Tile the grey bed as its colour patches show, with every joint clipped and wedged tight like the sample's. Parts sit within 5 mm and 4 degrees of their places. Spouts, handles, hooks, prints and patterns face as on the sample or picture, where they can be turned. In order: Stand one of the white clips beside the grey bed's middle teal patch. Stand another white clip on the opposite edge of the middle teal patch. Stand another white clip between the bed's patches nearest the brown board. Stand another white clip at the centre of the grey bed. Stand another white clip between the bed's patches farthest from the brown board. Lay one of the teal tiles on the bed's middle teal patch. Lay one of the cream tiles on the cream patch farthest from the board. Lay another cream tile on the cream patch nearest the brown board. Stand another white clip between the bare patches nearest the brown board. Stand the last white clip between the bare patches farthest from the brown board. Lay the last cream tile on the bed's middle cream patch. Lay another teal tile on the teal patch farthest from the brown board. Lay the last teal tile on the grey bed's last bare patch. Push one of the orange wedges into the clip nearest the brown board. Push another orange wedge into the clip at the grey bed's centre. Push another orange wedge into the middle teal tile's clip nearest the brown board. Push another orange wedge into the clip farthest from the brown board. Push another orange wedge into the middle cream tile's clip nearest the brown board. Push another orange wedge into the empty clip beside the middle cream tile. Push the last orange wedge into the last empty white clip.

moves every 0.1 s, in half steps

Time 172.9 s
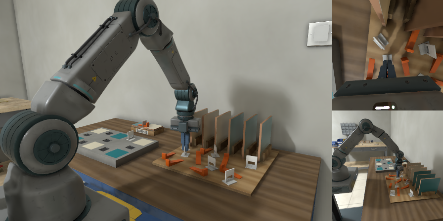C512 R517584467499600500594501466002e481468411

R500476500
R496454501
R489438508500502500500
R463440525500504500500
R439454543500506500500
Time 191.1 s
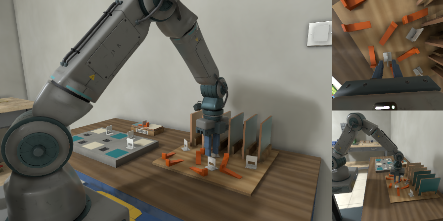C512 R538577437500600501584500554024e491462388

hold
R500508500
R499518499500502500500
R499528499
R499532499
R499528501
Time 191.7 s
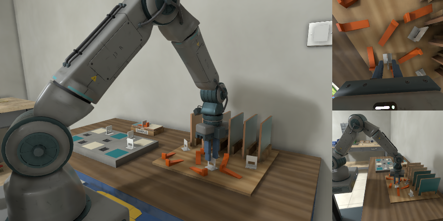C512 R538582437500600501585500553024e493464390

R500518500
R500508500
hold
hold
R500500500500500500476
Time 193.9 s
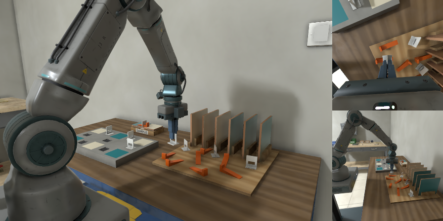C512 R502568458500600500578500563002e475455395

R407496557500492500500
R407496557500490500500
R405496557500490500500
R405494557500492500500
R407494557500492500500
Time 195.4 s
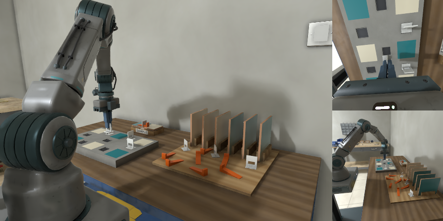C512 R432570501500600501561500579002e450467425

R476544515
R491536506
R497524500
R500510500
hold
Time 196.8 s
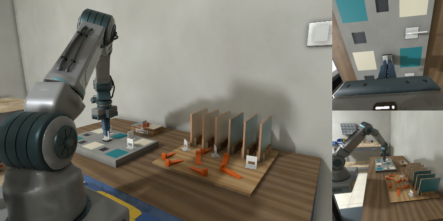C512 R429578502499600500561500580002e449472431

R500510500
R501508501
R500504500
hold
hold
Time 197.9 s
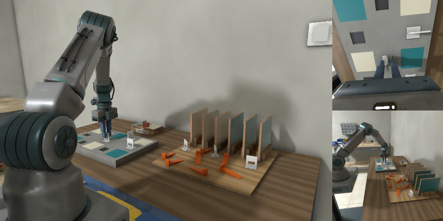C512 R430580502500600500561500579018e448473432

R500482500
R504462499
R510442496501502501500
R534440489501510501509
R565456478504520501500
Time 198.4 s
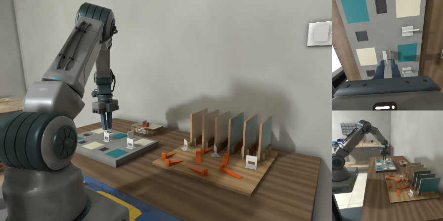C512 R432569502499600501563500578025e450468426

R591478470506526503500
R602492467506530503500
R607502466506532503500
R605506465507532502500
R605506465507530502500
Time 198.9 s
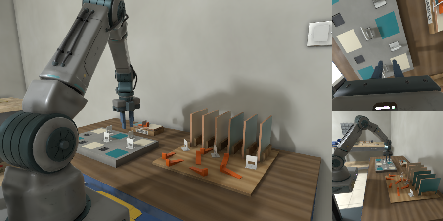C512 R459567493498600507581498558027e459460415

R607506466507530502500
R607506466507532502500
R607506466507532502500
R604506466506530503500
R607506466506530503500
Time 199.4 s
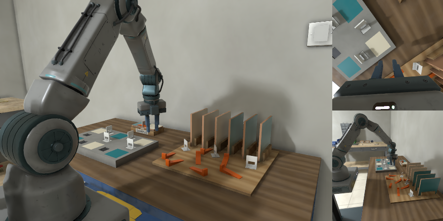C512 R487569484499599513594497533027e469459408

R607506466507532502500
R607504466507532502500
R607506466507530502500
R607506466507530502500
R605506465507530502500
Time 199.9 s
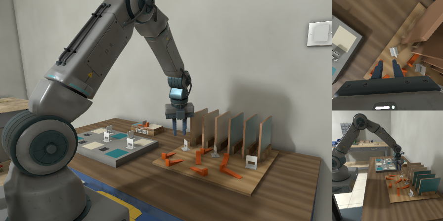C512 R515571475502598520600498504027e479461402

R607506466507532502500
R604508466507530502500
R595510469507528502500
R580510473504524501500
R563514478504518501500
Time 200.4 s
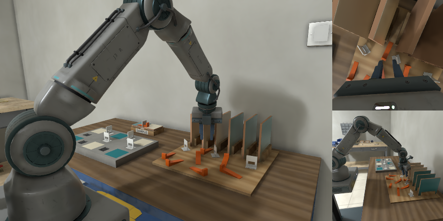C512 R541573466505597524598500478027e490466398

R543516486503512500500
R524516493501508499500
R509512497
hold
hold
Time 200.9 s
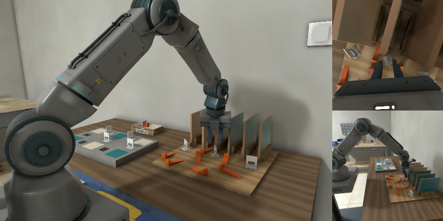C512 R547576464507597525596500472027e493468398

R500500500
hold
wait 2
R499508501
R500518503
R500528503
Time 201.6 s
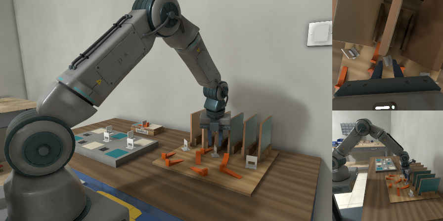C512 R547579465507597525596500472027e494469398

R501530501
R500526500
R500518500
hold
hold
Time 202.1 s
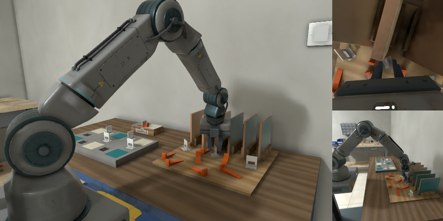C512 R547583465507597525596500472027e496472400

R500500500501500501473
hold
hold
hold
hold
hold
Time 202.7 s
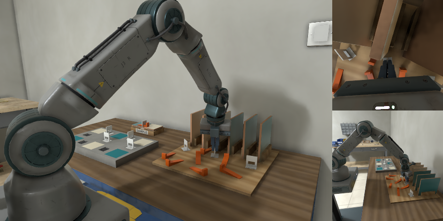C512 R547584465507596526596501472002e496472399

R500490500
R499476499
R496452501500498500500
R486436505500496500500
R457440519499490501500
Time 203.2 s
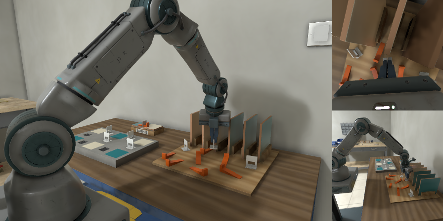C512 R546575465506596526596501473002e493468397

R427456532499484501500
R409476538500480500500
R402486540500478500500
R399494543500476500500
R399496543500476500500
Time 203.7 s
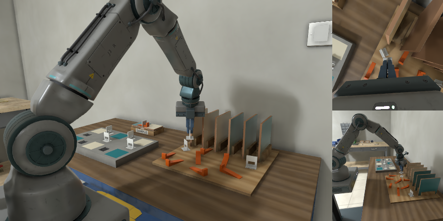C512 R520568476501597526600501493002e483461399

R398496541500476500500
R399494543500476500500
R398496544500476500500
R399496543500476500500
R398496541501476501500
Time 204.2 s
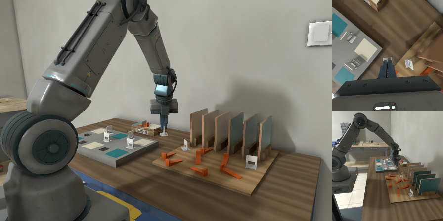C512 R493567487496597526599500515002e474459404

R398494541501476501500
R399496543500476500500
R399496543500476500500
R398496541500478500500
R399496540500478500500
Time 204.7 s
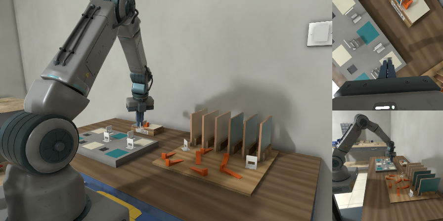C512 R466566498490597524593500536002e466460411

R399496543500476500500
R399496543501476501500
R399494543501476501500
R398496541500476500500
R398496541500476500500
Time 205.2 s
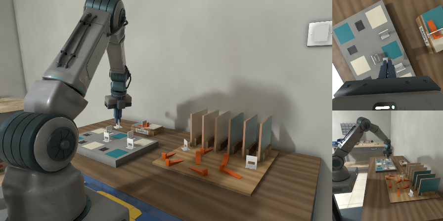C512 R439565510485597521583501556002e458464420

R399496540500478500500
R400494541500478500500
R400496541501476501500
R400500541501476501500
R403504538500478500500
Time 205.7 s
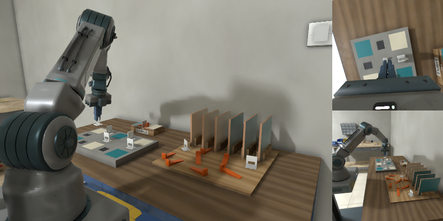C512 R412564521480596518569501572002e448472431

R415518533501480499500
R430534529503484500500
R454544519501490501500
R474544511500494500500
R490534504
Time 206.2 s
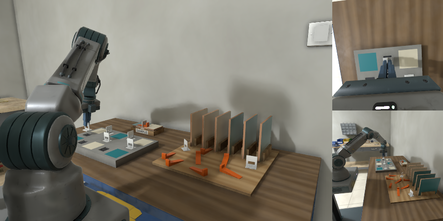C512 R398573526479597516561500579002e440483440

R497522500
hold
R501504499
hold
hold
R500498500
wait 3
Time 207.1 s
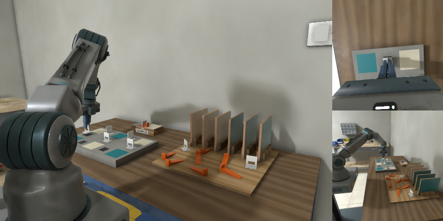C512 R398575526479596516561500579002e440485441

R500506500
R499512501
R499514501
R500512500
R501510499
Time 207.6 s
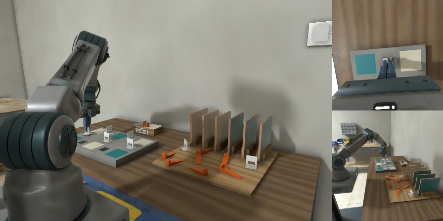C512 R398578526479596516561500579002e439486442

R500508500
R500504500
hold
hold
hold
R500500500500500500516
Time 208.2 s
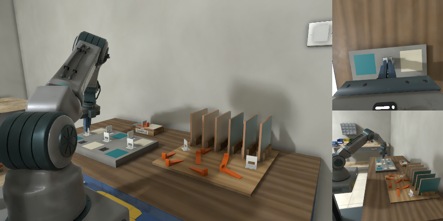C512 R398579526479596516561500579002e439486442

hold
hold
hold
R499494499
R499482499
R503464497
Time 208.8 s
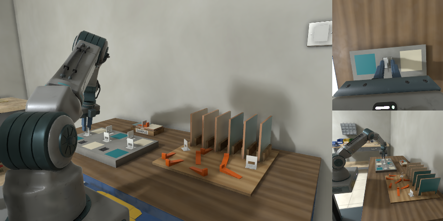C512 R398578526479596516561500579018e439486442

R509442497500502500500
R528436492500508500512
R557442484500516500500
R584458474500522500500
R597472470501524501500
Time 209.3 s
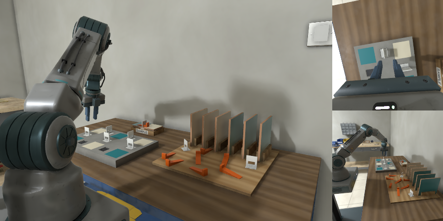C512 R409564523481596518569500573030e444475434

R601482469501526501500
R605484467501528499500
R605484467501528499500
R605486467501528501500
R605486467501528501500
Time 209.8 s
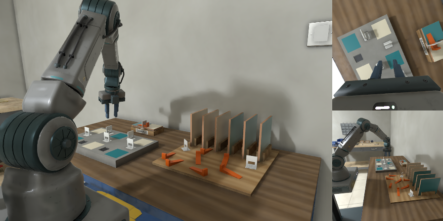C512 R436559514486596524585499553030e454464422

R604486466500528500500
R602486467501528499500
R604486469501528499500
R605486467500528500500
R604486466501528501500
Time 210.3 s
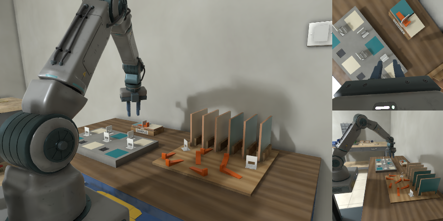C512 R464556506493596528596499529030e461458412

R604486466503528500500
R604486466501528499500
R604486466500528500500
R605486467501528501500
R605486467503528500500
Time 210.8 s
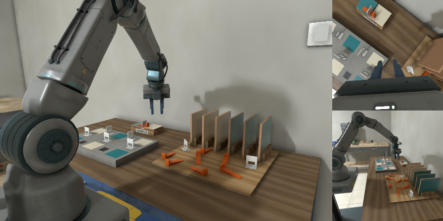C512 R492552497500595531600499504030e467456404

R604486466501528499500
R604486466500528500500
R605486467500528500500
R605488467501528499500
R604488466503528500500
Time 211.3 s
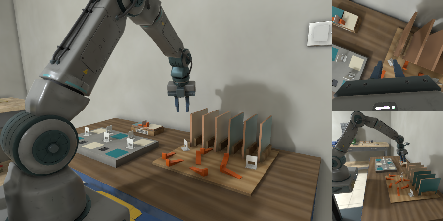C512 R519548488508595531598499478030e473457401

R605486465503528500500
R605486465501528499500
R601486466500528500500
R602486467501528501500
R599490467503526500500
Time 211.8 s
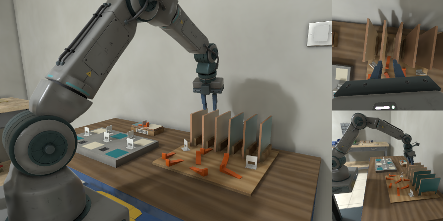C512 R547545479515594529589500454030e482461400

R592494469501524499500
R575500474501520499500
R561508480501516499500
R543514486500512500500
R521516493
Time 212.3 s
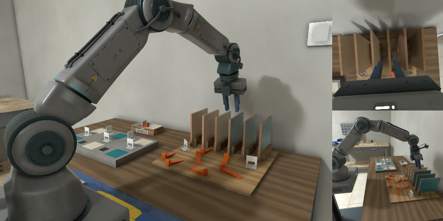C512 R566546472520594527580501439030e490467401

R507512499
R501506499
hold
hold
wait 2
R500506500501502499500
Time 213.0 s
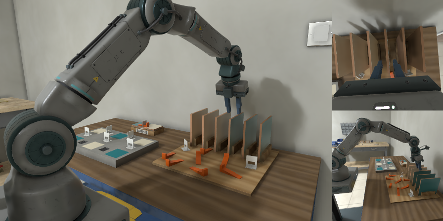C512 R567547472520594527579501439030e490468401

R500516500
R499526501
R500530503
R500530500
R500528500
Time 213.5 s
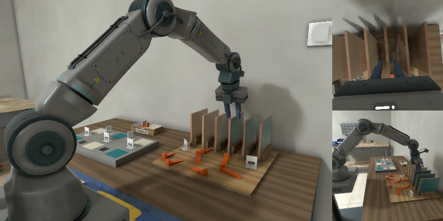C512 R567554472521594527579501438030e491469402

R500522500
R500516500
hold
hold
R500500500500500500470
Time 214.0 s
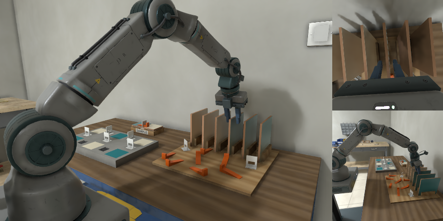C512 R567557472521594527579501438030e492470402

hold
hold
hold
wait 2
R500490500
R500478500
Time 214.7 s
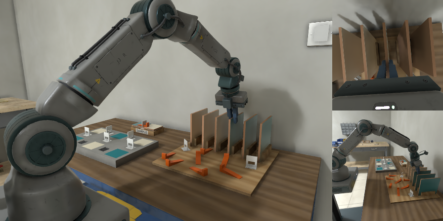C512 R567557472521594527579500438008e492470403

R500454500
R497436497
R492420489
R486412480
R476410470
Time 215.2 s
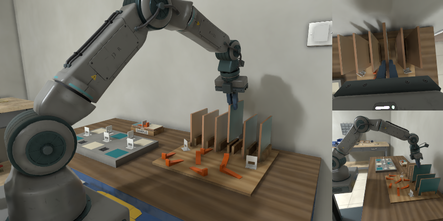C512 R565541470521594527579501438008e488464399

R471412461
R467410457
R464410457501500499500
R458412460501496496500
R448420464502490490500
